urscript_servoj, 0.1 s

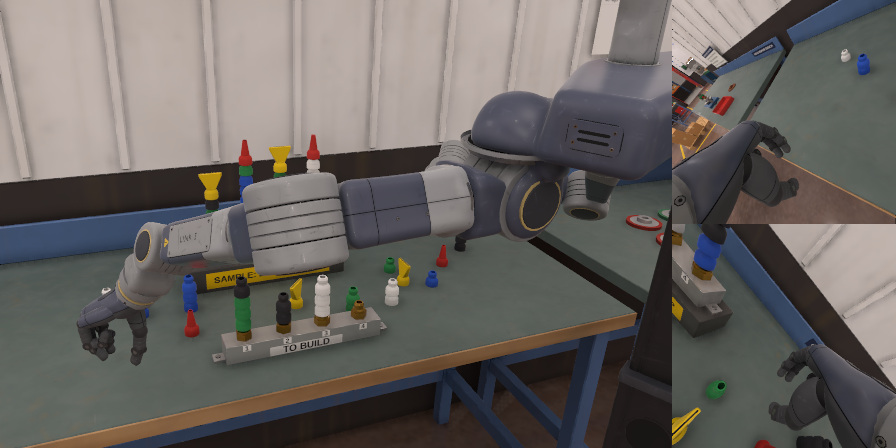R joints 58 49 -81 94 16 -72 44, 560 -290 969, 6 -13 -99, 97 -24 9, 38, tips 15 20 124, 24 74 126, 6 74 125, -10 40 66, -22 39 59. L joints 72 93 -116 75 74 -33 41, 539 512 993, 0 0 -100, -92 -40 0, 38, tips 14 -21 124, 24 -73 125, 6 -74 125, -10 -41 66, -21 -39 60. Torso joints 685. Base. Camera -221 866 1555, 61 -68 -40, -74 -67 2
servoj([1.0056, 0.8566, -1.4223, 1.6380, 0.2734, -1.2579, 0.7765]) # right
rq_move(153) # right
set_thumb([0.015, 0.020, 0.124]) # right
set_index([0.024, 0.074, 0.126]) # right
set_middle([0.006, 0.074, 0.125]) # right
set_ring([-0.010, 0.040, 0.066]) # right
set_little([-0.022, 0.039, 0.059]) # right
servoj([1.2623, 1.6150, -2.0250, 1.3144, 1.2842, -0.5847, 0.7237]) # left
rq_move(155) # left
set_thumb([0.014, -0.021, 0.124]) # left
set_index([0.024, -0.073, 0.125]) # left
set_middle([0.006, -0.074, 0.125]) # left
set_ring([-0.010, -0.041, 0.066]) # left
set_little([-0.021, -0.039, 0.060]) # left
set_torso([0.685])
set_base([0.000, 0.000, 0.0000])

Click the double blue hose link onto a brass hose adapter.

servoj([1.0652, 0.8347, -1.4464, 1.6259, 0.2652, -1.2148, 0.7519]) # right
set_middle([0.006, 0.075, 0.126]) # right
set_little([-0.021, 0.039, 0.059]) # right
servoj([1.2609, 1.6153, -2.0244, 1.3123, 1.2862, -0.5859, 0.7218]) # left
rq_move(154) # left
set_thumb([0.015, -0.020, 0.124]) # left
set_base([0.000, 0.000, -0.0002])
